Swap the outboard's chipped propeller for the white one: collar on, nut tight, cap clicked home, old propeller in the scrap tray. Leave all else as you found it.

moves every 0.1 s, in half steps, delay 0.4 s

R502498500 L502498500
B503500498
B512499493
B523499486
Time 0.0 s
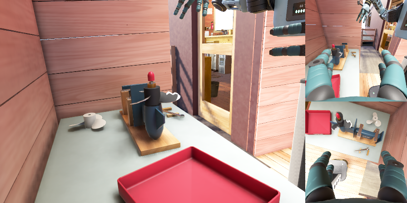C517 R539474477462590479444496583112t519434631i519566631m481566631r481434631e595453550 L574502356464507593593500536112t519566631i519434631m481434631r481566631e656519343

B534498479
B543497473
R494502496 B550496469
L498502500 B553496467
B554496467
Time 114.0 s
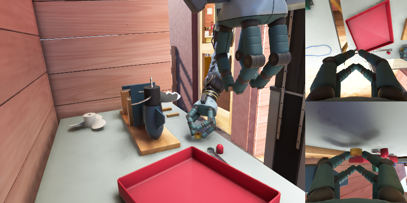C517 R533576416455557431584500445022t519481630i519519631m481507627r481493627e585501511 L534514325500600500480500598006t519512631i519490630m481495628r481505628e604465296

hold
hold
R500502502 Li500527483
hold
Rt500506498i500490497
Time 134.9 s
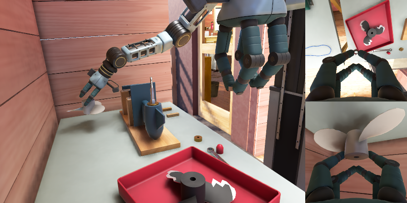C517 R424549461431572498504501400044t519471630i519532631m481505625r481495624e529493497 L534514325500600500480500598006t518511631i519489630m481495628r481505628e604465295

R569394429500486500500
R573398429500486500500
R579402428498484500500
R585408430498484500500 Lt501482492i499528484
R591412431500482500500
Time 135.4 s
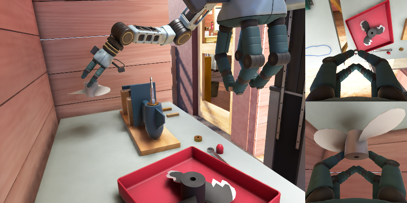C517 R435527447431572492513500401044t519471630i519532631m481505625r481495624e531491503 L534514325500600500480500598006t518511631i519489630m481495628r481505628e604465295

R600422435500482500500
R606430436500480500500
R616444439500480498500
R622458443500480498500
R629474451500478498500
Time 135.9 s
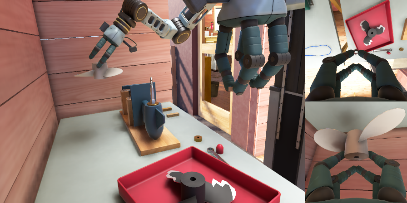C517 R451509433432572484523500403044t519471630i519532631m481505625r481495624e529490503 L534514325500600500480500598007t519511631i519489630m481495628r481505628e604465295

R629490457498478500500
R622506465498480500500
R608522472498484500500
R581532482500488498500
R555538490500492498500
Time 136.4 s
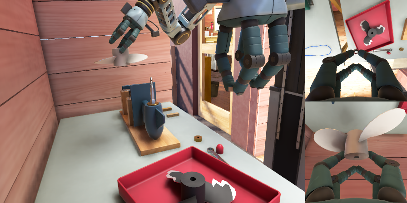C517 R473499420435572476536501407044t519471630i519532631m481505625r481495624e529491501 L534514325500600500480500598007t519511631i519489630m481495628r481505628e604465295

R530534496
R516526499
R506514502
hold
hold
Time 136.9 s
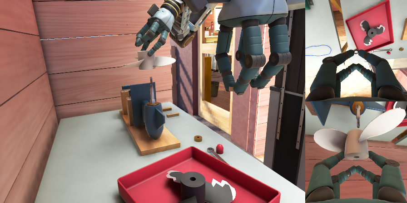C517 R493503415438572469545500411044t519471630i519532631m481505625r481495624e534494502 L534514325500600500480500598007t519511631i519489630m481495628r481505628e604465295

hold
hold
hold
R504498504500498500500
R504500504
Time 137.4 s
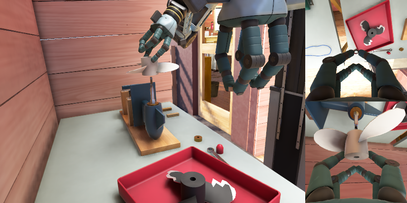C517 R494507414438572468546500411044t519471630i519532631m481505625r481495624e536495503 L534514325500600500480500598007t519511631i519489630m481495628r481505628e604465295

R504504502
R504506502
R504508502
R502510502
R502512502
R502512502
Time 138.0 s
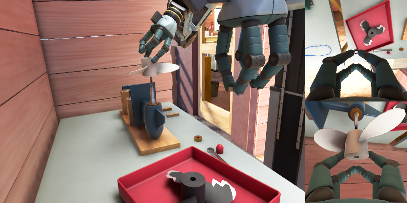C517 R494508414439572468547500412044t519471630i519532631m481505625r481495624e536495503 L534514325500600500480500598007t519511631i519489630m481495628r481505628e604465295

R504512502
R504510502
R504510504
R504512504
R502512504
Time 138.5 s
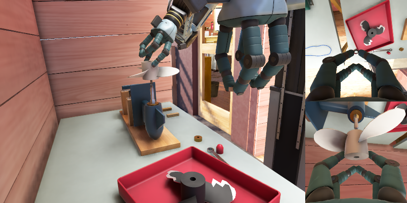C517 R494511414439572467547500412044t519471630i519532631m481505625r481495624e537495504 L534514325500600500480500598007t519511631i519489630m481495628r481505628e604465295

R502512502
R502510502
R504512502
R504512502
R504512502
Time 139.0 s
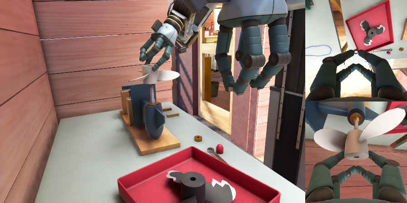C517 R494514414439572467547500412044t519471630i519532631m481505625r481495624e539495505 L534514325500600500480500598007t519511631i519489630m481495628r481505628e604465295

R504512502
R502510504
R502510504
R502510502
R504512502
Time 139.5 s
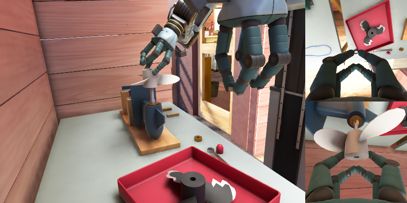C517 R494517414439572467547500412044t519471630i519532631m481505625r481495624e540496506 L534514325500600500480500598007t519511631i519489630m481495628r481505628e604465295

R504512502
R504512502
R504512502
R504512502
R502512502t500535486i501449471m500478484
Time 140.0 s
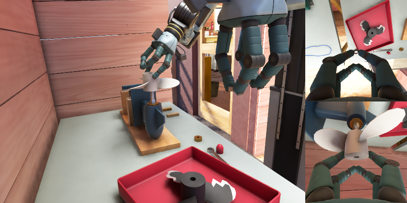C517 R494520414439572467547500412044t519471630i519532631m481505625r481495624e541496506 L534514325500600500480500598007t519511631i519489630m481495628r481505628e604465295

R502512502 Li501528483
R502510502
R504510502 Li501528483
R504510502 Li501528483
R504512504 Li501528484
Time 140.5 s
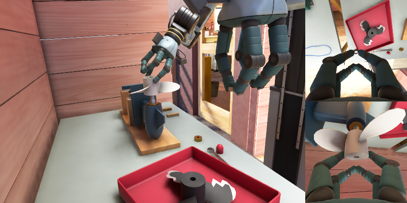C517 R494524414439572467547500412044t519471630i519532631m481505625r481495624e542496506 L534514325500600500480500598007t519511631i519489630m481495628r481505628e604465295

R502512502 Li501528484
R502512502 Li501528484
R502512502 Li501528484
R504512502 Lt499482491i502528484
R504512502 Li502528484
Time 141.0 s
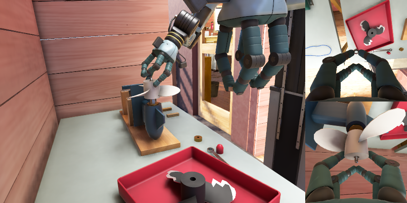C517 R494527414438572467547500412044t519471630i519532631m481505625r481495624e542497507 L534514325500600500480500598007t519511631i519489630m481495628r481505628e604465295

R504510502 Li502528484
R502510502 Li502528484
R502510502 Li502528484
R502508502 Lt501482491i502528484
R504504502 Li501528484
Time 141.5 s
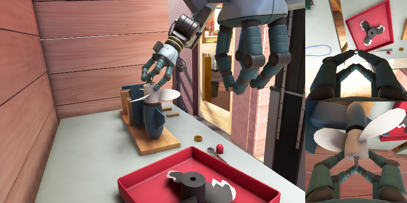C517 R494530414439572467547500412044t519471630i519531631m481505625r481495624e543497507 L534514325500600500480500598007t518511631i519489630m481495628r481505628e604465295

Li501528484
R502502502502500498500i501449471 Li501528483
Ri501449471 Li501528483
Ri501449471 Li501528484
R502500502500500500500i501449471 Li501528484
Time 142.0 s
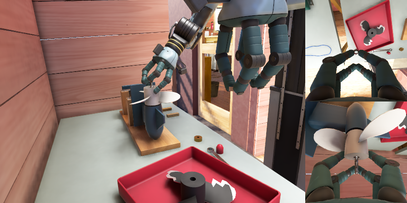C517 R494532414438572467547500412044t519471630i519531631m481505625r481495624e544497507 L534514325500600500480500598006t518511631i519489630m481495628r481505628e604465295

R502504502t500527491i501459481m500483489r500517489 Li501528484
R504504502t500510498i501485497m500494497r500506497 Li502528483
R506504504t500499500i500501500m500501500r500499500 Li502528483
Rt500497500i500503500m500503500r500497500 Li502528484
R506502504t500495500i500504500m500504500r500496500 Li502528484
R508496503t500485501i500514500m500526505r500474505 Li502528484
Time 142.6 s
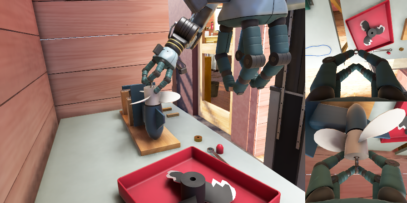C517 R494532414439572468547500412045t519470630i519532631m481505625r481495624e544497507 L534514325500600500480500598006t519511631i519489630m481495628r481505628e604465296

R508484505i500512500m500529506r500471506 Li502528483
R513468507t500495500i500505499m500526504r500474504 Li502528483
R517454511t500502500i500498500m500515502r500485502 Li502528484
R521442511i500496500r500492501 Li502528484
R523438510m500504500 Li502528484
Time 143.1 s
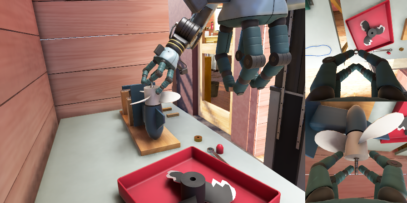C517 R495532415439572468547500412065t519459631i519541632m481519628r481481628e544497507 L534514325500600500480500598006t519511631i519489630m481495628r481505628e604465295

R528444496500498502500r500497500 Li502528483
R536454477498494502500t500505500i500495500m500494500r500506500 Li502528483
R553476452498490502500t500512500i500489500m500488500r500512500 Li502528484
R567496433496488504500t500512500i500489500 Li502528484
R582514420496484504500t500505500i500495500m500495500r500505500 Li502528484
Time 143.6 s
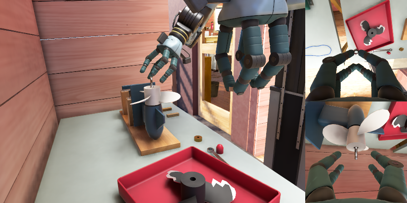C517 R499522416439572468547500412067t519458631i519541631m481540631r481460631e543496509 L534514325500600500480500598006t519511631i519489630m481495628r481505628e604465295

R592528417494482506500t500504500i500495500m500497500r500503500 Li502528483
R599542427492478507500t500506498i500491498m500491498r500509498 Li502528483
R600556441492476507500t500502500i500497500m500498500r500502500 Li502528484
R596572465492472507500i500499500 Li502528484
R589586490492470507500 Li502528484
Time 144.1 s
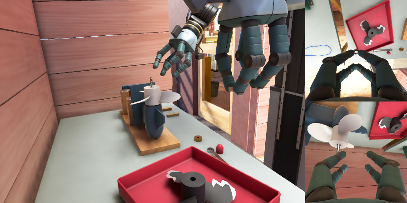C517 R510519405440570462553500415046t519470631i519532632m481530631r481470631e544501501 L534514325500600500480500598006t519511631i519489630m481495628r481505628e604465295

R578596520490470507500m500502500r500498500 Li502528483
R568602547490472507500 Li502528483
R553604570492474507500 Li502528484
R542602587494476506500 Li502528484
R531598596494480504500 Li502528484
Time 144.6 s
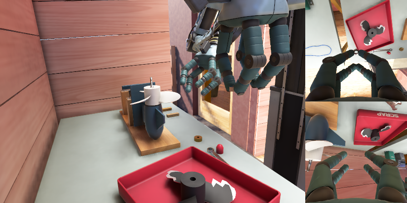C517 R529532395444565449567499426039t519472631i519527631m481527631r481473631e551505497 L534514325500600500480500598006t519511631i519489630m481495628r481505628e604465295

R523594601496482504500 Li502528483
R517586601496484502500 Li502528483
R513578597498484502500 Li502528484
R508562582498488502500 Li502528484
R504546560 Li502528484
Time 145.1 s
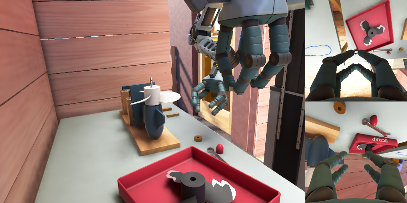C517 R538553409450559437578499437040t519472631i519528631m481528631r481472631e555497514 L534514325500600500480500598006t519511631i519489630m481495628r481505628e604465296

R503526536 Li502528483
R503512518500498500500 Li502528483
Li502528484
Li502528484
Li502528483
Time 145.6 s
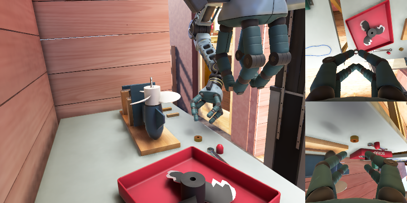C517 R540566425455557432583500444040t519472631i519528631m481528631r481472631e558490523 L534514325500600500480500598006t519511631i519489630m481495628r481505628e604465296

Li502528483
Li503528484
Li503528484
R500502500 Li503528483
Li503528483
Li503528484
R500500502 Li503528484
Li503528483
Li503528483
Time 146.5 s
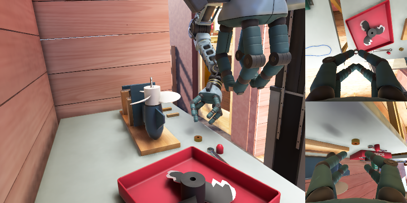C517 R540567426455558432583500445040t519472631i519528631m481528631r481472631e558489524 L534514325500600500480500598006t519511631i519489630m481495628r481505628e604465296

Li503528484
R500502498 Li503528484
R495508492 Lt499482491i503528483
R489520483 Li503528483
R482532473 Li503528484
R478542468 Li503528484
R477544464 Li503528484
R478538468 Li503528483
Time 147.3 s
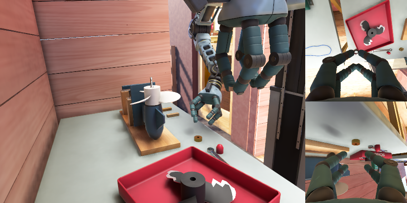C517 R540568426455558432583500445040t519472631i519528631m481528631r481472631e558489523 L534514325500600500480500598006t518511631i519489630m481495628r481505628e604465296

R484532473 Li503528483
R489522481 Li503528484
R493516488 Li502528484
R495508492 Li502528484
Li502528484
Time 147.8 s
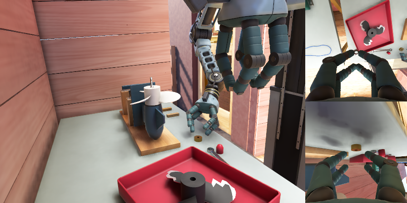C517 R535575419455557432583500445040t519472631i519528631m481528631r481472631e558496517 L534514325500600500480500598006t517511631i519489630m481495628r481505628e604465296

R500502500 Li502528484
Li502528484
Rt500513500i500488500m500488500r500512500 Li502528484
Lt501482492i502528484
Rt500511500i500488500m500488500r500512500 Li502528484
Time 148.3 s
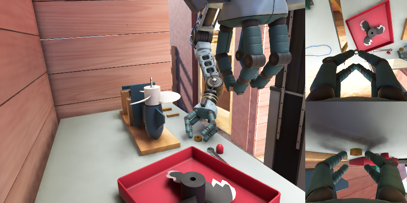C517 R533579416455557432583500445040t519472631i519528631m481528631r481472631e558498513 L534514325500600500480500598006t517511631i519489630m481495628r481505628e604465296

Rt500501499i500500499m500495500r500505500 Li502528483
Rt500504498i500495498r500502499 Lt500482491i502528484
Rt500508497i500489496m500495497r500506497 Li502527484
Rt500511496i500483494m500489495r500511495 Li502527484
Rt500512496i500481493m500488495r500512495 Li502528484
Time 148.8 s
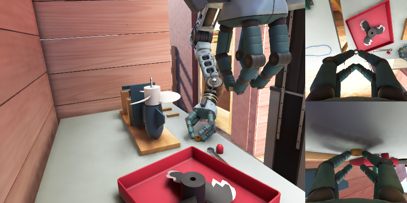C517 R533579417455558432583500445023t519481632i519521632m481516631r481484631e558499513 L534514325500600500480500598007t518512631i519489630m481495628r481505628e604465296

Rt500509497i500484495m500494498r500506498 Li502528484
Rt500506499i500489497m500503502r500497502 Li502528483
Rt500505499i500490497m500505502r500495502 Li502528483
Li502528484
Li502528484
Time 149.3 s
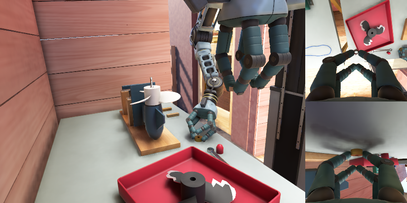C517 R533579416455558432583500445022t519483631i519521631m481508627r481493627e558499513 L534514325500600500480500598007t518511631i519489630m481495628r481505628e604465296

Li501528484
R502498502 Li501528484
R502490502 Li501528484
R502478500 Li501528484
R504458496 Li501528484
R509440487e483482517 Li501528484
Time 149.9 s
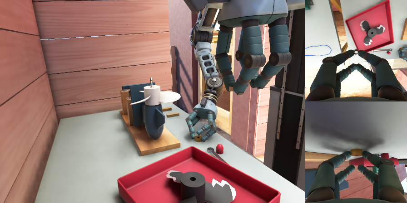C517 R533579416455558432583500445022t519482631i519521631m481511629r481489629e558499513 L534514325500600500480500598006t518511631i519489630m481495628r481505628e604465296

R518422473t500506498i500489497m500499500r500501500e481484511 Li501528484
R527408456t500507498i500487496m500498499r500502499 Li501528484
R530398442500498500500t500508498i500486496m500496499r500504499
R527390434t500509497i500485495m500495498r500505498
R517384437500496500500t500510496i500483494m500495498r500505498
